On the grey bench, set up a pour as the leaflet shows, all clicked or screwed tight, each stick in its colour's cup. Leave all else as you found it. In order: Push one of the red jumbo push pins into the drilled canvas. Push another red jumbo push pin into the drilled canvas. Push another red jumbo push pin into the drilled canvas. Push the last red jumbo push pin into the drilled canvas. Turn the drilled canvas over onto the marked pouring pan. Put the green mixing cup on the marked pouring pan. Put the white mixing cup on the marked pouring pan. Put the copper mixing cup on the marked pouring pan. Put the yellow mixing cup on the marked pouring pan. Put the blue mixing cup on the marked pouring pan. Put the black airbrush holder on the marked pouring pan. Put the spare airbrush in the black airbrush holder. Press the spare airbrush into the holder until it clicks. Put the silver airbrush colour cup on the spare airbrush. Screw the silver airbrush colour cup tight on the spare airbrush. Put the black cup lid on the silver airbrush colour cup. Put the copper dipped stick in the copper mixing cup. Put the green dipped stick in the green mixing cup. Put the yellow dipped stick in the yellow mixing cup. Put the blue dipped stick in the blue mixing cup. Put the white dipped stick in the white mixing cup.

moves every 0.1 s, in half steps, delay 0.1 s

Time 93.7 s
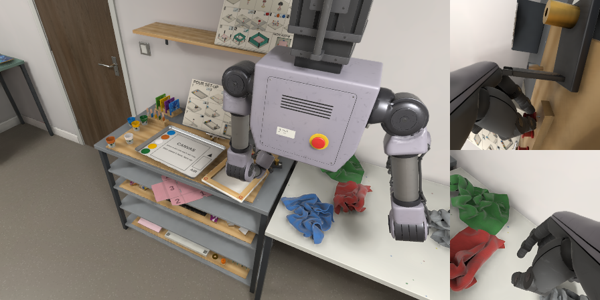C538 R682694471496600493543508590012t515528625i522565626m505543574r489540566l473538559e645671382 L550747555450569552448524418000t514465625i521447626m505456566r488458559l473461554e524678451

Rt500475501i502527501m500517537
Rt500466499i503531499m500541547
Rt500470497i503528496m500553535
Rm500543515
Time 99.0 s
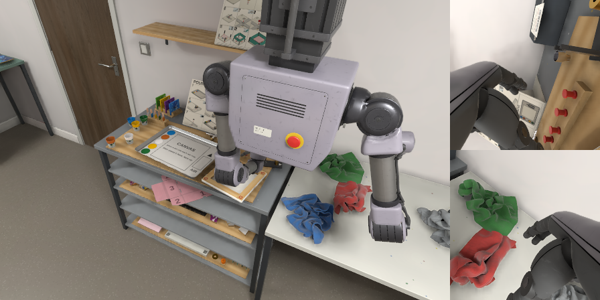C538 R665694469496600493545508589096t515488623i526606624m505606625r489540566l473538559e629671381 L538731552451569553446524419096t515512623i526395625m505393626r489460566l473462559e513677441

B476554490
B479548491
B484538492
B489525495
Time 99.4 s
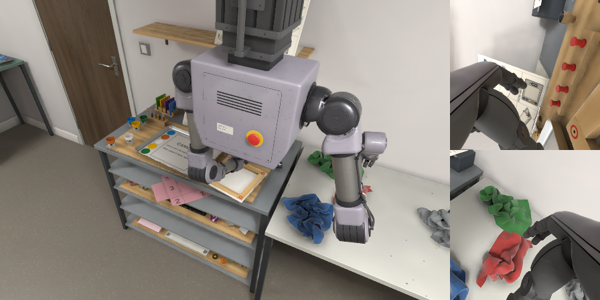C538 R640694467496600493548508587096t515488623i526606624m505606625r489540566l473538559e599671380 L516731555453569555444524421096t515512623i526395625m505393626r489460566l473462559e485677445

B495511498
B495508498
B490517496
B483533493
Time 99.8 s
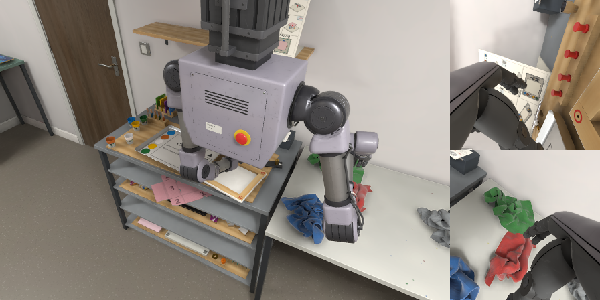C538 R637694466496600493549508587096t515488623i526606624m505606625r489540566l473538559e595672380 L514731555454569555443525421096t515512623i526395625m505393626r489460566l473462559e481677445

B476546491
B472553490
B470556489
B472554490
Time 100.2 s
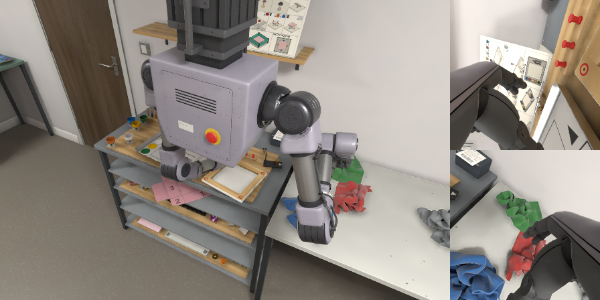C538 R616694464495600493551508586096t515488623i526606624m505606625r489540566l473538559e576671378 L495731555455569556441524423096t515512623i526395625m505393626r489460566l473462559e464677446

B475549490
B479539492
B485527494
B493513497
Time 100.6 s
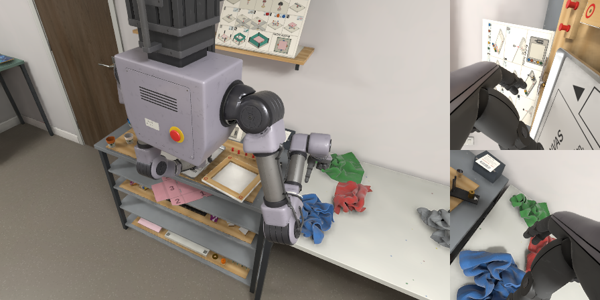C538 R595694462495600493553508584096t515488623i526606624m505606625r489540566l473538559e549671377 L476731557456569557439524425096t515512623i526395625m505393626r489460566l473462559e439677449

hold
hold
hold
hold
